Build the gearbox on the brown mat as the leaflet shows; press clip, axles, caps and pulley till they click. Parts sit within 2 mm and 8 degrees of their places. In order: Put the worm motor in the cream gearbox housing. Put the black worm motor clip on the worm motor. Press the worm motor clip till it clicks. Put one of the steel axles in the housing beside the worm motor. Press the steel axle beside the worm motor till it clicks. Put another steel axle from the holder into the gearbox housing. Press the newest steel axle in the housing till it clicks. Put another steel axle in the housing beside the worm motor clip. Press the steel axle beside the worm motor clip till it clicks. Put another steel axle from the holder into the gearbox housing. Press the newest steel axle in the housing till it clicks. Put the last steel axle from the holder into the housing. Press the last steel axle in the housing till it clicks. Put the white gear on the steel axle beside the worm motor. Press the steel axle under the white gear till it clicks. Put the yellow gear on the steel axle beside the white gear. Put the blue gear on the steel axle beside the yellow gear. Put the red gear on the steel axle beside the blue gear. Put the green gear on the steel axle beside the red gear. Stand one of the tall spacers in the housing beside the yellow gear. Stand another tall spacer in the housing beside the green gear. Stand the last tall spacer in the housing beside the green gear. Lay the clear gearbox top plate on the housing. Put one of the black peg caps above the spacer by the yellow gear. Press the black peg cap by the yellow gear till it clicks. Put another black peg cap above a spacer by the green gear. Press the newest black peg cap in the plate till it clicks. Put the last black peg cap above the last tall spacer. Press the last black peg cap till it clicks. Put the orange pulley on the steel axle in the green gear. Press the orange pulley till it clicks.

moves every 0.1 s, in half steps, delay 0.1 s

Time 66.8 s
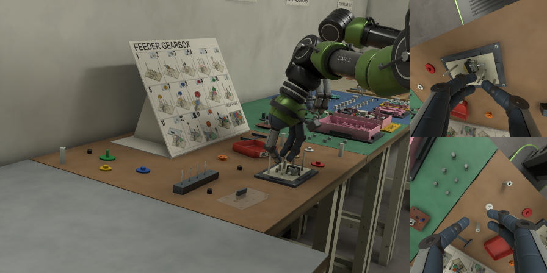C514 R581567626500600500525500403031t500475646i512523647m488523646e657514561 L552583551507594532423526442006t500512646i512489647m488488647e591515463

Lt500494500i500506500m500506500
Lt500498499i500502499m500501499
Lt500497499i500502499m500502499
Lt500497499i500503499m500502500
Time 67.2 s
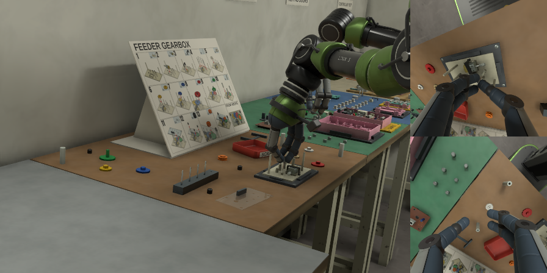C514 R581567626500600500525500403031t500475646i512523647m488523646e657514561 L552583551507594532423526442000t500507646i512494647m488493646e591515463

Lm500502500
hold
hold
L501500496
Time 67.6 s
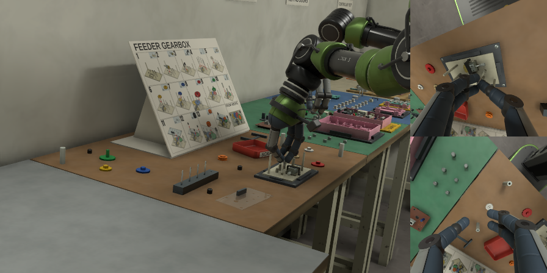C514 R581567626500600500525500403031t500475646i512523647m488523646e657514561 L552583551507594532423526442000t500506646i512494647m488494646e591515463

hold
L500500494
hold
hold
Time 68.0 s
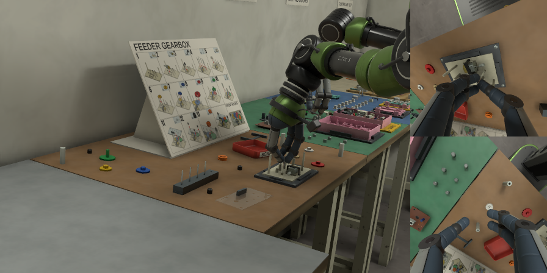C514 R581567626500600500525500403031t500475646i512523647m488523646e657514561 L552583550507594532423526442000t500506646i512494647m488495646e591515463

hold
hold
Lt500499500i500502500
Lt500499500i500501500
Lt500502500i500498500m500498500
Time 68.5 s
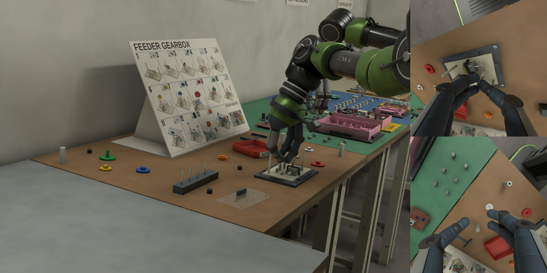C514 R581567626500600500525500403031t500475646i512523647m488523646e657514561 L552583550507594532423526442000t500506646i512494647m488495646e592515462

Lt500503500i500497500m500497500
Lt500505499i500496499m500495500
Lt500506499i500495499m500494500
Lm500496500
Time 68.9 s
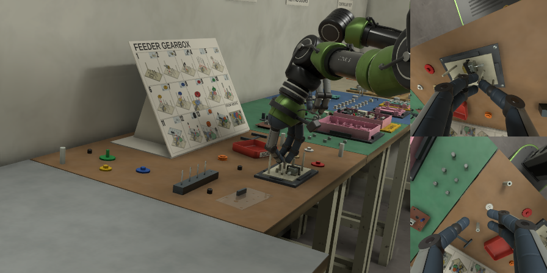C514 R581567626500600500525500403031t500475646i512523647m488523646e657514561 L552583550507594532423526442000t500509646i512491647m488492646e592515462

Li500498500
hold
hold
hold
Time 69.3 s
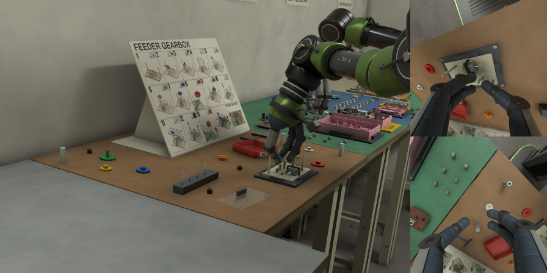C514 R581567626500600500525500403031t500475646i512523647m488523646e657514561 L552583550507594532423526442009t500514645i512488647m488488646e592515462

hold
L502492499495504505500
L504486501490508508500
L506484501486514513500
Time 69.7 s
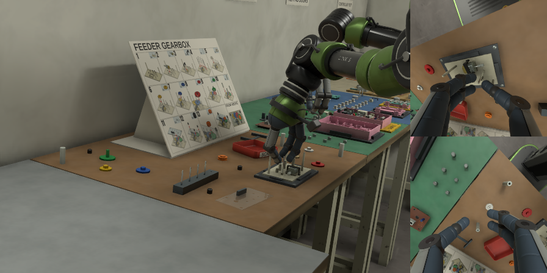C514 R581567626500600500525500403031t500475646i512523647m488523646e657514561 L552583550507595531422524442009t500514645i512488647m488488646e592515462

L505484503484516515500
L506486501484518517500
L506486501482518516500
L508490500481518518500
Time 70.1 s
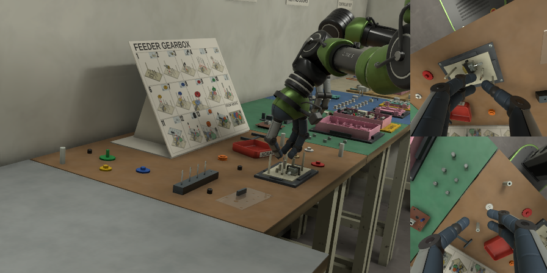C514 R581567626500600500525500403031t500475646i512523647m488523646e657514561 L552580550501598522415512448009t500514645i512488647m488488646e590515464

L510490500481518518500
L510492500484518517500
L512492501484518517500
L512496501482518516500
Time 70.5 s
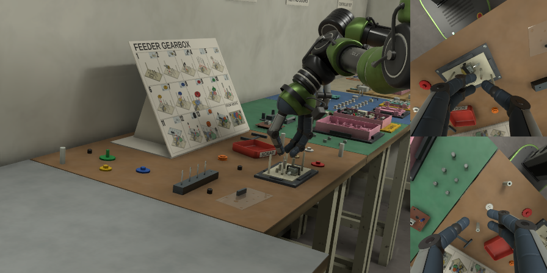C514 R581567626500600500525500403031t500475646i512523647m488523646e657514561 L554579550493599512410499457009t500514645i512488647m488488646e588515467

L514498501481520518500
L516502500481520518500
L516502500481520518500
L515504500481520518500
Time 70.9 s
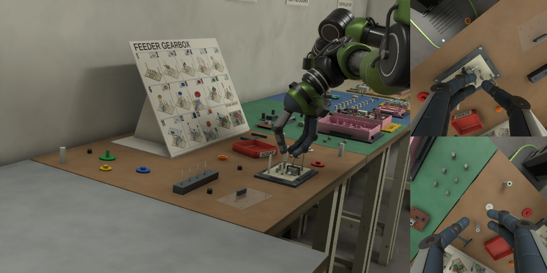C514 R581567626500600500525500403031t500475646i512523647m488523646e657514561 L556579551484599502406485468009t500514645i512488647m488488646e587515469

L511506499482518516500
L507504498487512511500
L504502499
hold
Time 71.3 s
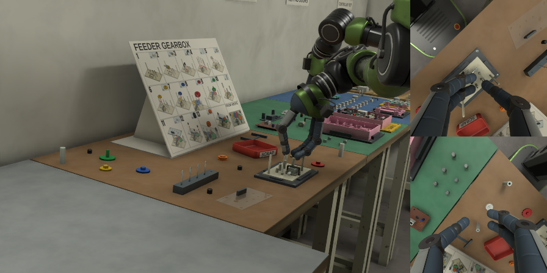C514 R581567626500600500525500403031t500475646i512523647m488523646e657514561 L557579550475597494406474479009t500514645i512488647m488488646e587516472

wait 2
L500502498
L500506498
L501514496
L499522496
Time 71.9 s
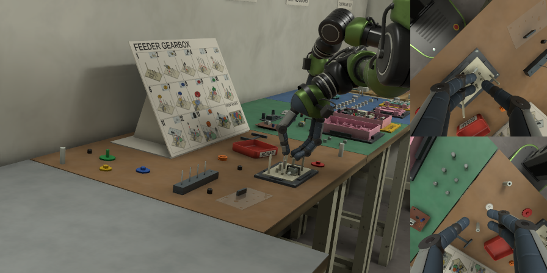C514 R581567626500600500525500403031t500475646i512523647m488523646e657514561 L557580550475597494406474479009t500514645i512488647m488488646e587516472

L500528494
L500534492t500500501
L500534492t500501502
Lt500501503
